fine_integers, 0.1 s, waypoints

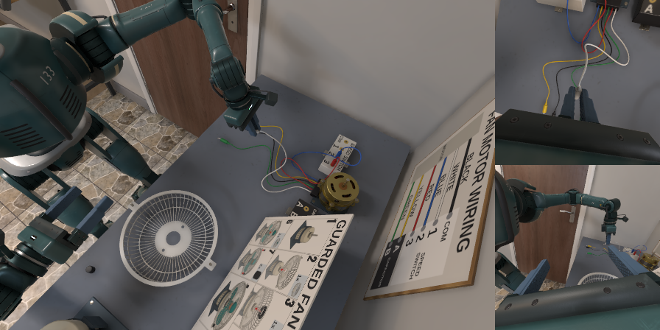R 364 -92 186, -10 99 -7, 90 12 41, 110. L 533 305 108, 28 19 -94, 1 -98 -19, 11. Base. Camera 738 -115 687, -24 46 -86, 85 52 4
36390,-9203,18641,-9196,-16073,-14030,11000,53251,30484,10754,-29165,304,-4203,1055,0,0,0

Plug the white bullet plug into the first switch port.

36377,-9214,18622,-9198,-16073,-14027,11000,57499,34598,11217,-28469,-82,-7311,34,61,-6,3
